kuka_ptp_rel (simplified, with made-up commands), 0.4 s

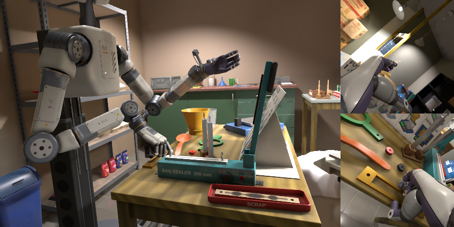R joints -11 23 -39 130 -19 -86 54, 350 -129 -3, 0 0 -100, 98 -19 0, 20, tips 17 22 107, 17 69 107, 7 44 68, -10 40 61, -21 40 55. L joints 27 19 -16 105 79 -29 44, 607 51 380, 11 -99 12, -97 -14 -22, 96, tips 15 12 123, 21 -106 124, 4 -106 125, -13 -107 122, -28 -104 102. Torso joints 693. Base. Camera 572 -985 317, -19 97 -16, 98 18 -6

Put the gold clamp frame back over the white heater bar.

R: PTP_REL {A1 1.96, A2 0.26, A3 -0.02, A4 3.83, A5 1.77, A6 -4.70, A7 -1.73}
R: GRIP(4.6)
R: SET_middle({middle_x 0.0, middle_y 0.1, middle_z -3.8})
R: SET_ring({ring_x 0.1, ring_y 1.0, ring_z -3.6})
R: SET_little({little_x -0.7, little_y 0.6, little_z -2.8})
L: PTP_REL {A1 0.07, A2 -0.02, A3 -0.01, A4 -0.02, A5 -0.11, A6 -0.03, A7 0.13}
